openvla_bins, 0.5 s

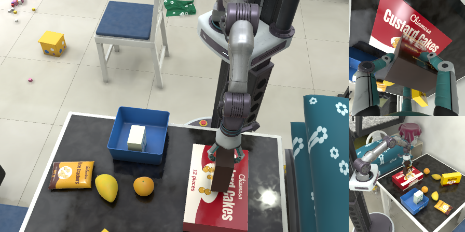R 153 116 1077, -2 63 78, -12 77 -63, 56, tips 0 -33 122, 30 17 123, -31 18 123. Camera 1141, 2 -63 -78

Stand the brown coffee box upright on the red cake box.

128 134 135 127 128 128 88 128 128 128 128 128 128 129 128 128
